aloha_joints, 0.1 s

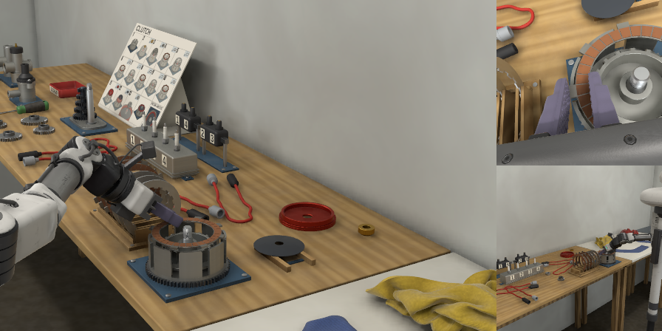R joints 66 84 -98 139 34 -64 -112, 715 81 89, 74 24 -63, 31 -95 -1, 21. Torso joints 652. Base. Camera 541 -1226 648, 22 92 -33, 97 -23 1
[1.144, 1.459, -1.705, 2.433, 0.602, -1.122, -1.962, 0.19, 0.652, 0.000, 0.000, 0.000]

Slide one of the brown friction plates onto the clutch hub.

[1.143, 1.452, -1.717, 2.430, 0.588, -1.121, -1.960, 0.28, 0.652, 0.000, 0.000, 0.000]
